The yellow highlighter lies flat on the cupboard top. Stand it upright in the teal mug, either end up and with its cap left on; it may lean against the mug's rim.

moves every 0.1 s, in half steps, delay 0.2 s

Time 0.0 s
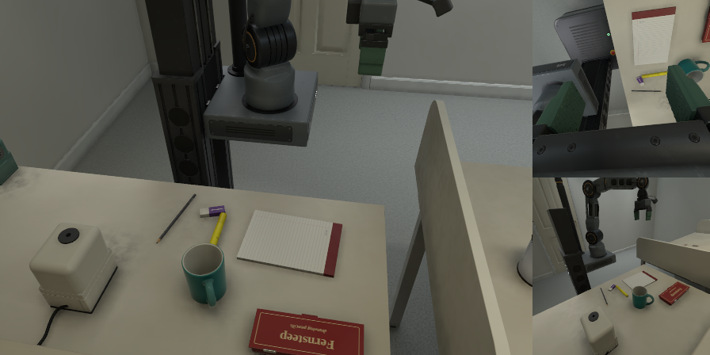C540 R547580428500600501482501402094e508529503

hold
R500502500
R500510500e500510500
R500520500e500520500
R500528500e500530500
R500536500e500536500
R500544500e500540500
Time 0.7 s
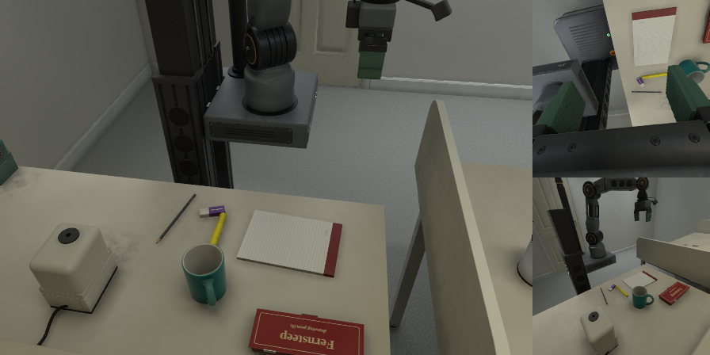C540 R547583428500600501482501402094e508531503

R500550500e500540500
R500548500e500540500
R500542500e500540500
R500538500e500540500
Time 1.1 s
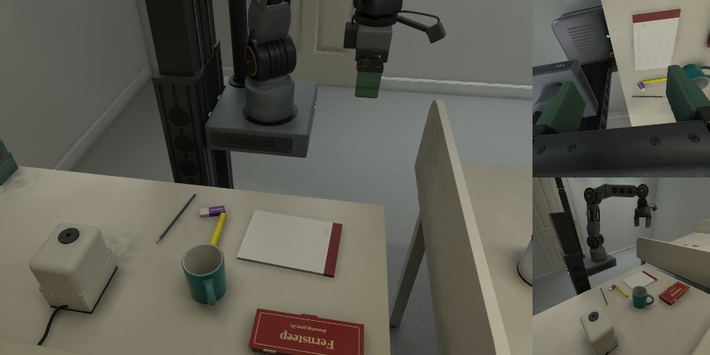C540 R547592428500600501482501402094e508540503

R500536500e500540500
R500538500e500540500
R500542500e500540500
R500540500e500540500
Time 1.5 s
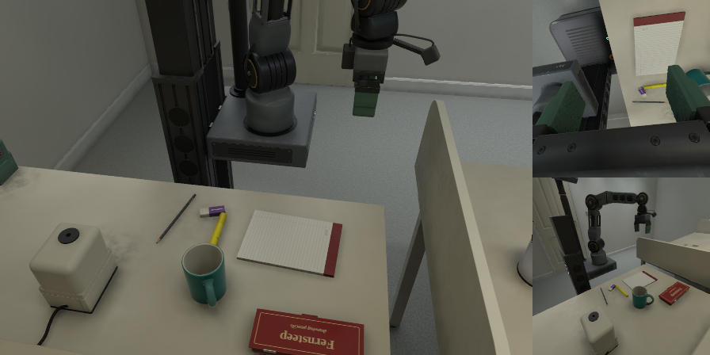C540 R547601428500600501482501402094e508549503

R500536500e500540500
R500538500e500540500
R500540500e500540500
R500542500e500540500
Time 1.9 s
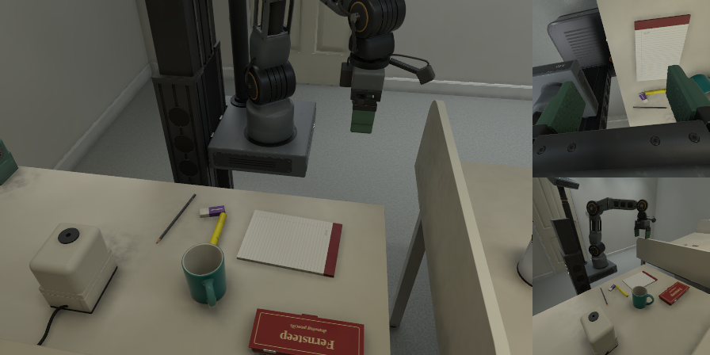C540 R547610428500600501482501402094e508558503

R500538500e500540500
R500538500e500540500
R500540500e500540500
R500542500e500540500
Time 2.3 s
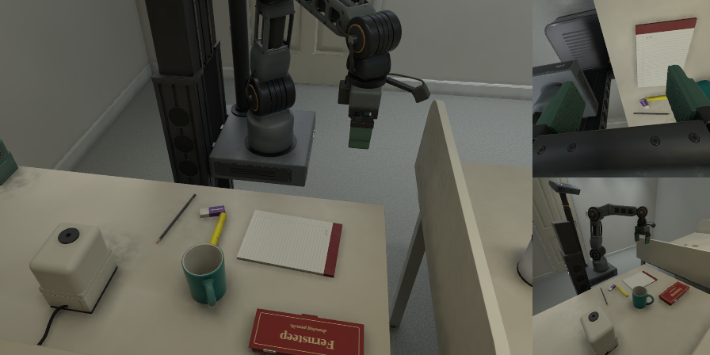C540 R547619428500600501482501402094e508566503

R500540500e500540500
R500540500e500540500
R500540500e500540500
R501538502e500540500
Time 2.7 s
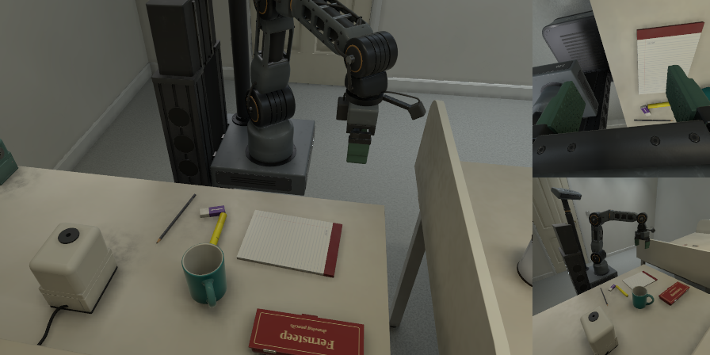C540 R547628428500600501482501402094e508575503

R501538502e500540500
R500538500e500540500
R499534498e500540500
R500524500e500538500
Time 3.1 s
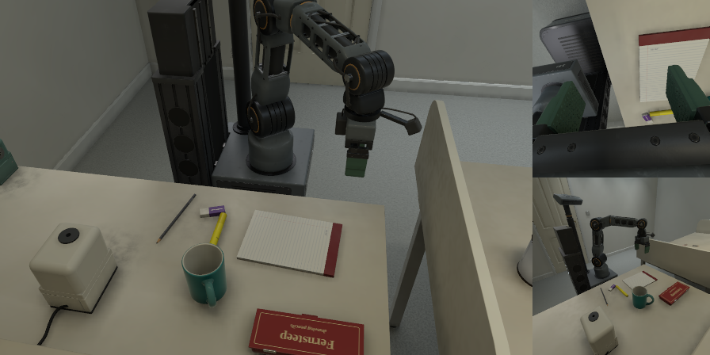C540 R547637428500600501482501402094e508584503

R500514500e500524500
hold
hold
hold
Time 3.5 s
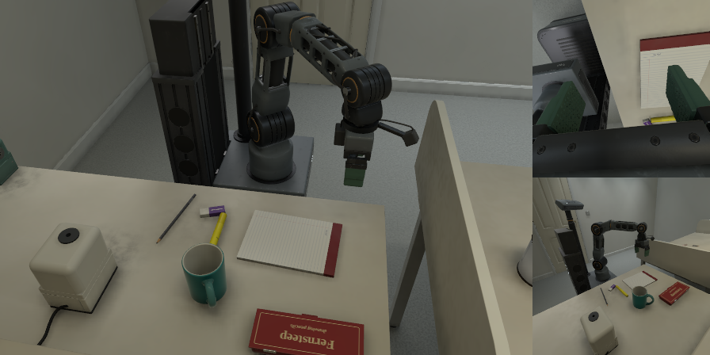C540 R547642428500600501482501402094e508592503

hold
R497502500500500500472
R481504502500502500500
R460508504500508500500
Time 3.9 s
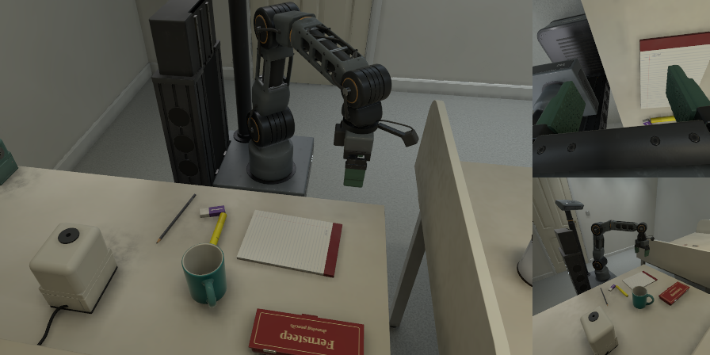C540 R547643428500600501482501402094e508592503

R438510506500520500500
R427510507500530500500
R424510507500536500500
R428512506501538502500
